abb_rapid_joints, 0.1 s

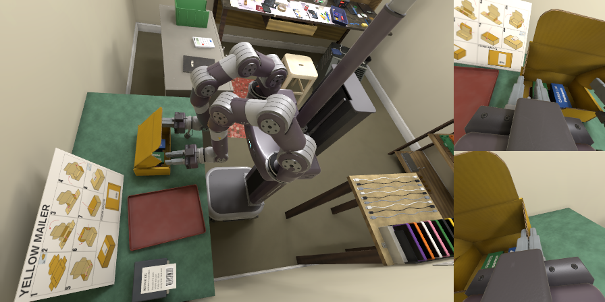R joints -14 66 42 88 17 -102 6, 519 -138 120, 100 -4 -6, -4 -100 -3, 6. L joints -34 50 56 88 32 -90 8, 471 56 127, 98 -2 -22, -2 -100 0, 24. Torso joints 780. Base. Camera 439 466 946, -24 -46 -85, -97 12 21
T_ROB_R: MoveAbsJ [-14.2,66.0,42.1,88.0,16.7,-101.9,6.1], vmax, fine, tool0;
T_ROB_R: g_MoveTo 6.0;
T_ROB_L: MoveAbsJ [-33.8,50.3,55.9,88.3,31.9,-89.8,8.1], vmax, fine, tool0;
T_ROB_L: g_MoveTo 24.2;
Set_torso [779.7];
Set_base [0.0,0.0,0.0];

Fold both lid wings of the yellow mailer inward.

T_ROB_R: MoveAbsJ [-14.2,66.1,42.1,87.9,16.7,-102.0,6.1], vmax, fine, tool0;
T_ROB_R: g_MoveTo 0.0;
T_ROB_L: MoveAbsJ [-34.2,49.9,56.1,88.8,32.3,-89.5,8.4], vmax, fine, tool0;
Set_base [-0.1,0.1,0.0];
